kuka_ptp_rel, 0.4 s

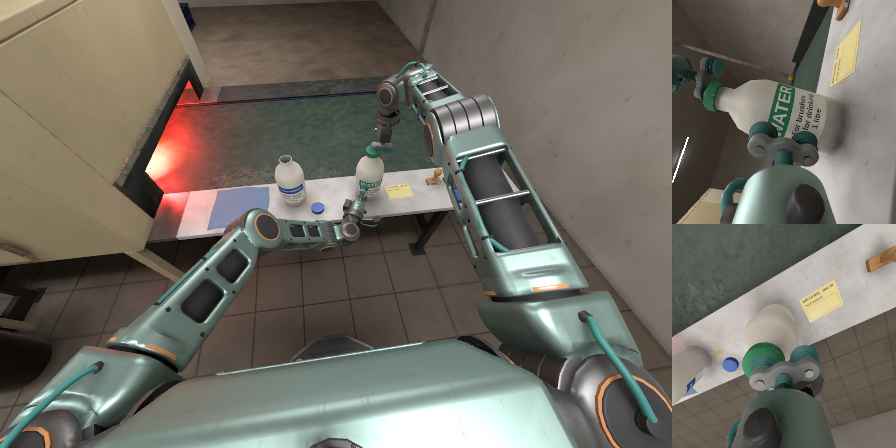R joints 105 0 -19 34 -49 -65 -127, 726 -245 219, -1 1 -100, -22 -98 0, 0. L joints 73 -16 36 54 -34 54 21, 656 -184 92, 88 -47 0, -1 -1 -100, 40. Torso joints 687. Camera 120 -10 716, 55 -7 -83, -13 -99 0

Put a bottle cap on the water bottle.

R: PTP_REL {A1 -0.92, A2 -0.05, A3 -0.26, A4 -0.39, A5 0.31, A6 0.61, A7 -0.16}
L: PTP_REL {A1 -0.02, A2 -0.01, A3 0.01, A4 -0.05, A5 0.03, A6 -0.03, A7 0.01}
